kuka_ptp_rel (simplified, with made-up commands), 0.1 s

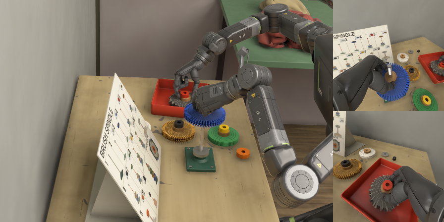R joints 75 77 -77 111 -100 35 -136, 511 -277 38, 0 50 -86, 100 0 0, 21, tips 15 22 124, 15 71 125, 6 45 62, -10 43 56, -22 42 51. L joints 73 38 -41 123 59 -89 76, 491 77 197, 0 -50 -87, -100 0 0, 21, tips 16 -22 124, 15 -71 125, 6 -45 62, -10 -43 56, -22 -42 51. Torso joints 174. Base. Camera 724 1479 1027, -7 -85 -51, -100 5 6

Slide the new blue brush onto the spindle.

R: GRIP(6.1)
L: PTP_REL {A1 -3.07, A2 0.69, A3 -0.90, A4 0.62, A5 -2.49, A6 2.34, A7 -0.28}
L: GRIP(5.1)
